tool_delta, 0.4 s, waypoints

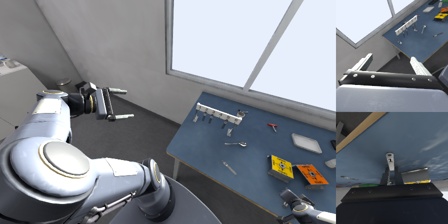R 592 667 82, 57 73 37, -55 0 84, 13. L -181 327 369, 72 46 52, 35 42 -84, 110. Base. Camera 682, 0 72 70, 100 0 0

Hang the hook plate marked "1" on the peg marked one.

R486531466499500508495 L500500500 B500500500
